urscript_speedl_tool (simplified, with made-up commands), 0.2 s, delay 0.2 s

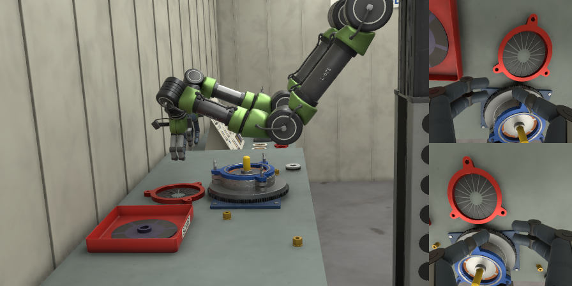R -102 364 1733, -3 100 -7, 13 7 99, 33, tips 0 -25 129, 12 25 130, -12 25 130. L -128 365 1547, -1 100 7, 13 -7 99, 34, tips 0 26 129, 12 -25 130, -12 -25 130. Base. Camera 519, -1 20 98, 100 6 0

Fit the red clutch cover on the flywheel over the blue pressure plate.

right: speedl(in_tool([0.042, 0.002, 0.108, -0.03, -0.02, 0.04]), a=5)
right: rq_move(182)
right: set_thumb([0.000, 0.000, 0.000])
right: set_index([0.000, 0.000, 0.000])
right: set_middle([0.000, 0.000, 0.000])
left: speedl(in_tool([0.042, 0.000, 0.110, 0.00, 0.00, 0.00]), a=5)
left: rq_move(181)
left: set_thumb([0.000, 0.000, 0.000])
left: set_index([0.000, 0.000, 0.000])
left: set_middle([0.000, 0.000, 0.000])
set_base([0.000, 0.000, 0.00])
